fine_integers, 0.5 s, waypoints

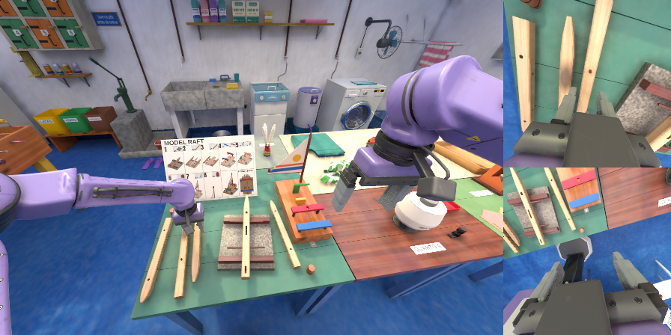R 349 -241 378, 0 0 -100, 0 -100 0, 94. L 490 199 64, 0 0 -100, 15 -99 0, 41. Base. Head -2 39. Camera 136 -3 654, 77 -3 -64, -4 -100 0
34900,-24149,37756,-31401,-16,-23,9400,49045,19916,6435,-31303,-2415,74,4078,0,0,0,-400,6876

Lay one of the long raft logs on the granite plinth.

34860,-24178,37762,-31395,-13,-23,9400,49176,20061,2032,-31314,-2314,24,4078,2,0,4,-400,6876
